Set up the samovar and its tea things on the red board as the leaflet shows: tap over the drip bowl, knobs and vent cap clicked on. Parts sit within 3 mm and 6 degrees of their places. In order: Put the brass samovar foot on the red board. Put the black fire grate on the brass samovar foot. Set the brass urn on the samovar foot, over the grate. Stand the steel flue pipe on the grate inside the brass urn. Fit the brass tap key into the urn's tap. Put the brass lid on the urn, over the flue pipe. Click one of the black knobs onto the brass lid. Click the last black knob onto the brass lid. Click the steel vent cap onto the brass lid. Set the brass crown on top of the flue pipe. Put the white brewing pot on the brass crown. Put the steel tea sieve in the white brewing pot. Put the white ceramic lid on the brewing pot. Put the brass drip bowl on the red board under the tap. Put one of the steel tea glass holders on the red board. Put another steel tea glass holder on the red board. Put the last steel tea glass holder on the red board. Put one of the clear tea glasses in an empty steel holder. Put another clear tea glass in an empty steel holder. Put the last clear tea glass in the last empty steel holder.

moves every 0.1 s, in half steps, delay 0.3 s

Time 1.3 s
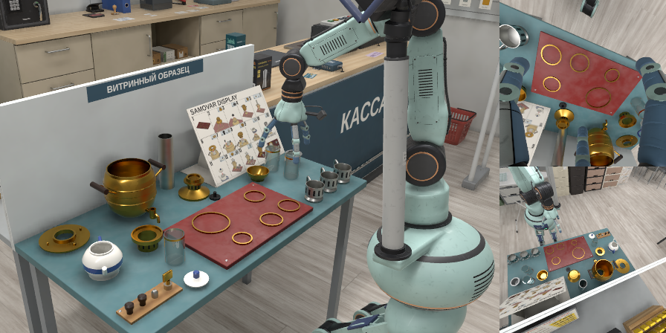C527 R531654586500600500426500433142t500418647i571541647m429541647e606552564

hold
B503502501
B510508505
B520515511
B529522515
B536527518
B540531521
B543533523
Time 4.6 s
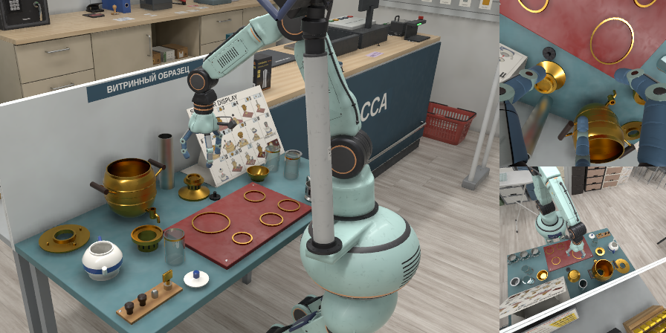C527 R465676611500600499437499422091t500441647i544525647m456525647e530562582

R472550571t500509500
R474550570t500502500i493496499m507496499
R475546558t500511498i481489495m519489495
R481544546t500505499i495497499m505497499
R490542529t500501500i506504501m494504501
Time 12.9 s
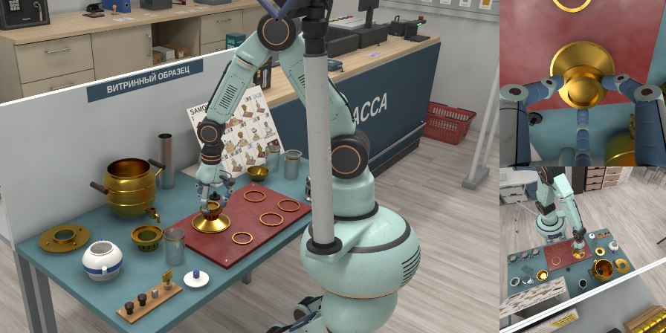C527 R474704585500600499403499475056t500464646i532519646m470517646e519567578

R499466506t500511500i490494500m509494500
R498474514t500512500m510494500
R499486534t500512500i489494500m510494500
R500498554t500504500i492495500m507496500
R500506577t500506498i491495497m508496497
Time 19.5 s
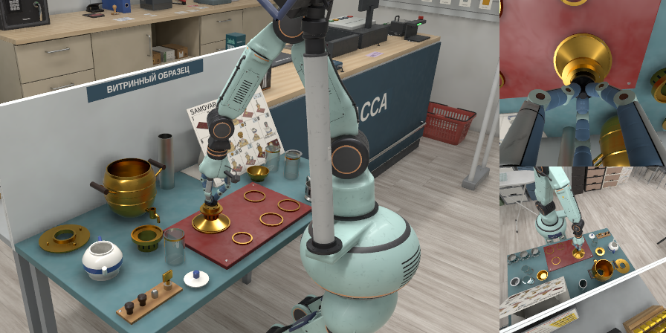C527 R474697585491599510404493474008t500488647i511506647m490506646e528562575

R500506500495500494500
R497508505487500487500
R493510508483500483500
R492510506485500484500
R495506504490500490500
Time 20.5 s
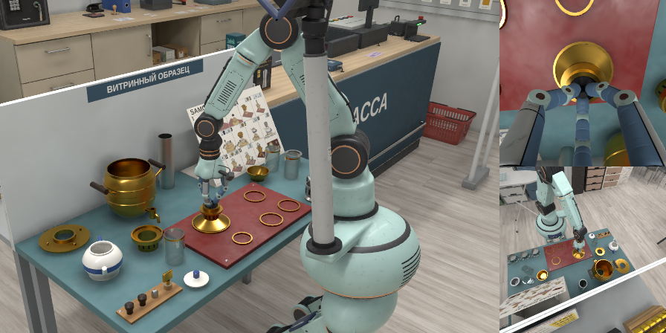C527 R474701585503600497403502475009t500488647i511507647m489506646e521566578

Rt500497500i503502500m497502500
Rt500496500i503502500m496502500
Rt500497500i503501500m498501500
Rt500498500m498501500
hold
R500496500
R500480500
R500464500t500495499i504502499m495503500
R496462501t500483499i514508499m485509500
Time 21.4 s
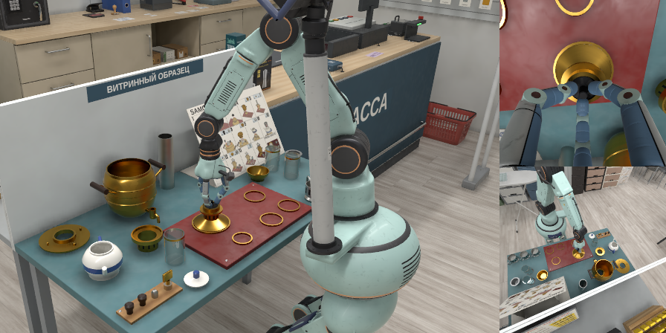C527 R474701585503600497403502475018t500483647i515509647m486508646e521566578

R487466503t500472500i524514500m476514500
R471472508t500465500i531518500m469518500
R456476512t500463500i534519500m467519500
R448476516501500502500t500463500i534520500m466520500
R443474518t500477500i524514499
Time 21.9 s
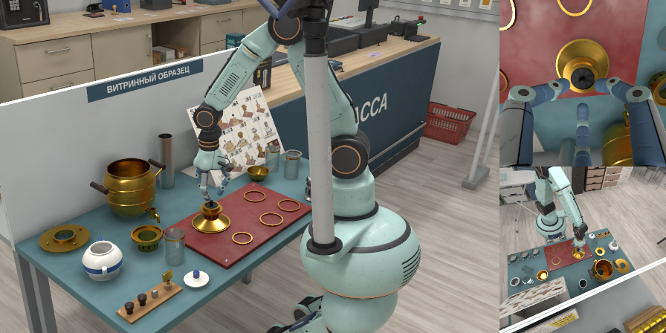C527 R472692586503600497403502475059t500461647i532518647m468518647e526563577

R440472518
R440474518t500495499i503502499
R440474518501500502500t500497499
R441474516t500499500
R441472516t500501500
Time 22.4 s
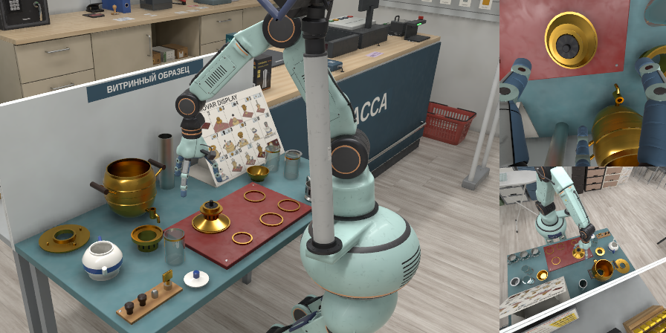C527 R457685590502600498403502475142t500420647i571541647m429541647e520566578

R441474516501500502500
R441474516
R441474516
R438476519501500502500
R438482519
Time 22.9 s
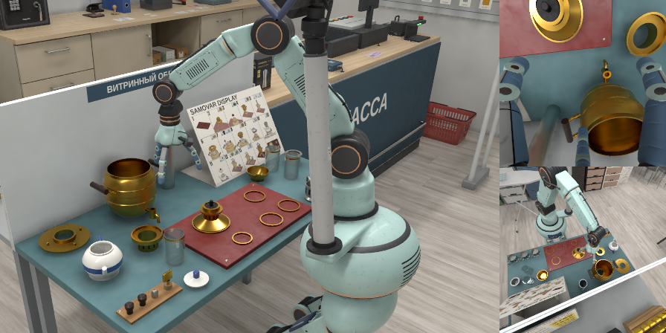C527 R441677595502600498403501475142t500418647i571541647m429541647e513572579

R437486517
R435490518501500502500
R435496518
R438500519501500502500
R444506517
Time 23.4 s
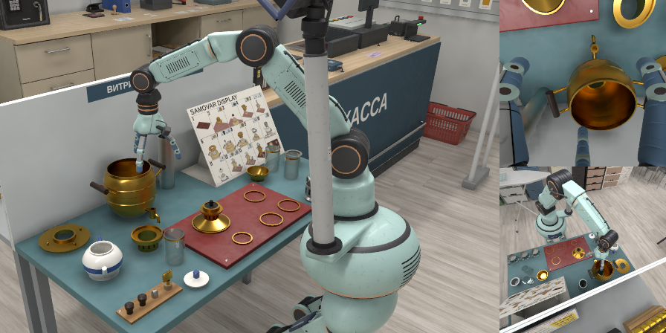C527 R423671600501600499403501475142t500418647i571541647m429541647e502583582

R452512513501500502500
R469522509
R487528503
R496518501
hold
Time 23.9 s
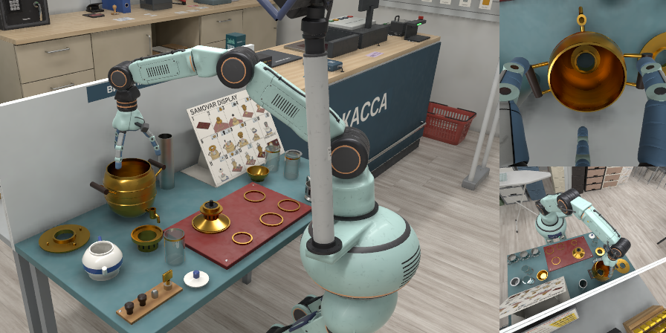C527 R408673605501600500403501474142t500418647i571541647m429541647e491598583

R500500500
hold
hold
R502520499
R502538496501498502500
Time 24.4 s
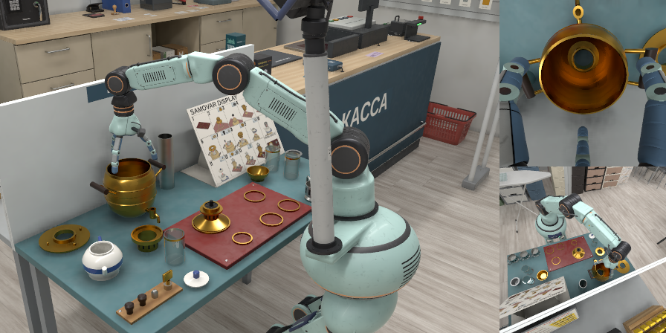C527 R408676605501600500403500474142t500418647i571541647m429541647e491599584

R500542497
R500534500
R501520502
hold
hold
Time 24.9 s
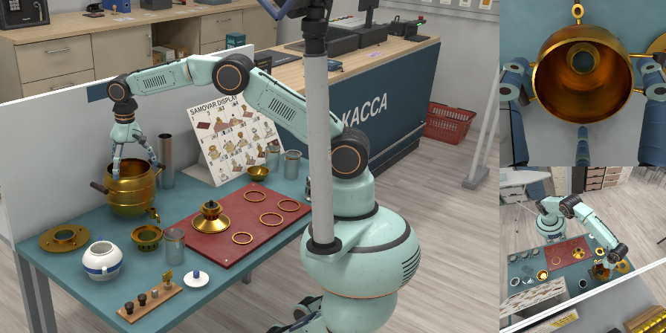C527 R408684604500600500404500474142t500418647i571541647m429541647e490600584

Rt500505500i496497500m504497500
hold
Rt500505500i496498500
Rt500503500i501501500m503499499
Rt500503500m504498500
Rt500499500i498499501m501500500
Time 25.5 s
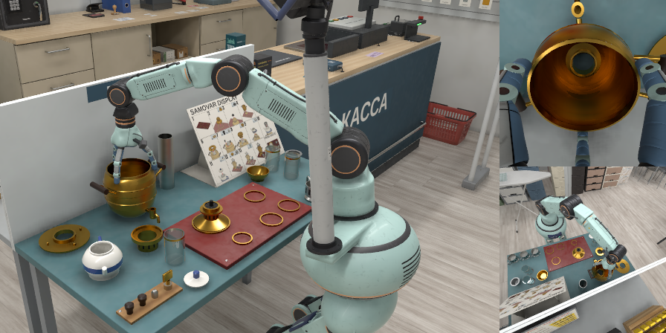C527 R408685604500600500404500474139t500423647i568539646m433538647e490600584

Rt500513503i478488504m518489504
Rt500529504i459476503m538478503
Rt500541501i445469497m553470496
hold
R500502500m552471496
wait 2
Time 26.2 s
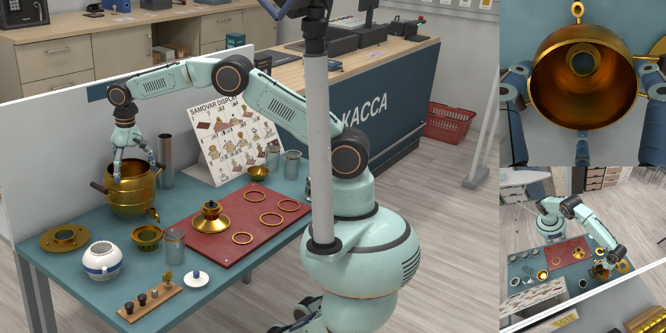C527 R408685605500600501404500474132t500427648i566538647m436536647e490600584

hold
R499500498
R499486498
R500470500
R500454500
R503446500
R513446497
R525458493
R547462485
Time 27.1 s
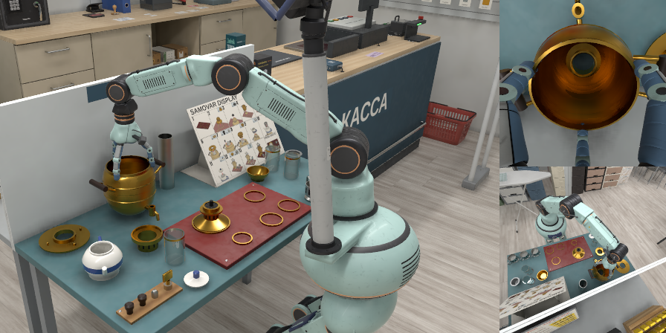C527 R408680604500600500404500474132t500428648i565538647m436536647e491598583

R569460481
R582454478
R588452476
R591450473
R590450474
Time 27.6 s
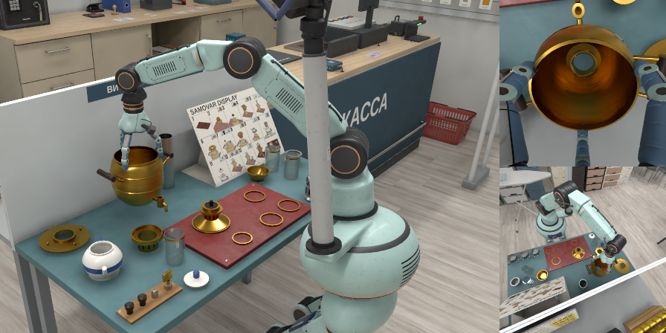C527 R420670601499600501404499474132t500428648i565538647m436536647e504581581

R591450476
R592450475
R592458475
R593466472
R593476472
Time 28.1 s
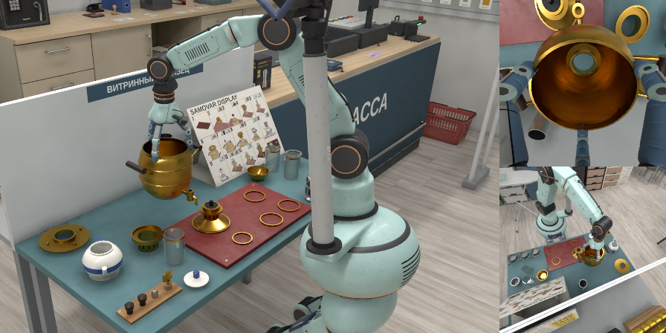C527 R444659594499600501404499474131t500428648i565538647m436536647e527562576

R590484474
R570490482
R550496486i446470496m553471495
R528506490
R512516496
